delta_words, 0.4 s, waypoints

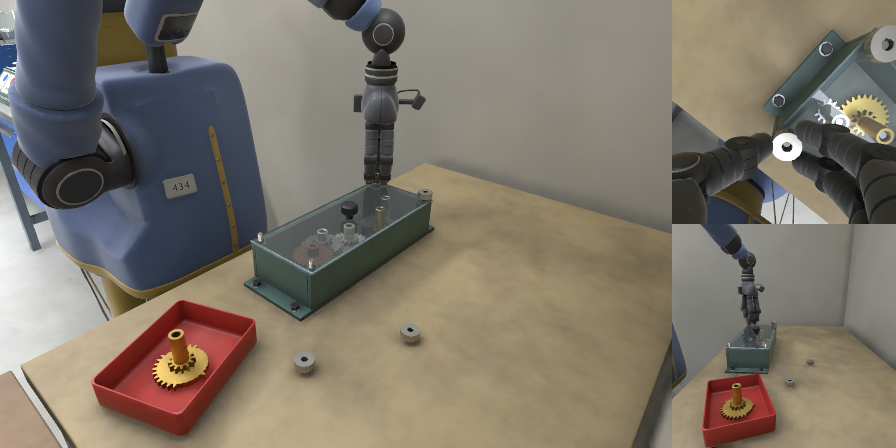R 85 359 878, 0 100 0, -5 0 -100, 17, tips 0 -20 176, 15 19 178, -15 18 177. Base. Camera 1283, 0 48 88, 100 0 0

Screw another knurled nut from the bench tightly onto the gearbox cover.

R right 2 near 1 cw 48 close 15t500511496i500490497m500493498 B500500500
